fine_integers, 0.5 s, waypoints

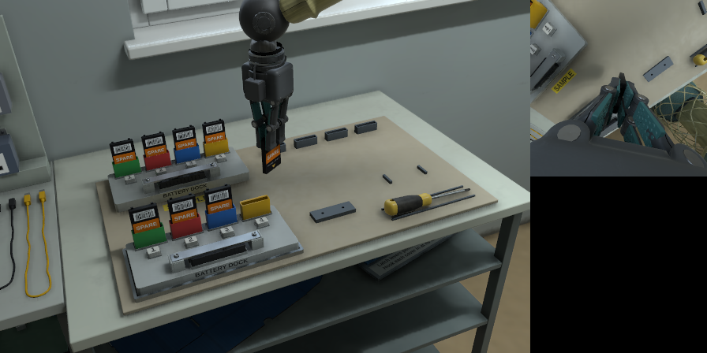R 774 -71 181, 0 0 -100, -97 -23 0, 8. Base. Camera 71 503 667, 66 -52 -54, -64 -76 -5
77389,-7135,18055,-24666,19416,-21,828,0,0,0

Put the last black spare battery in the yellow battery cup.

75507,-846,16636,-18525,25361,-51,49,2,1,-1
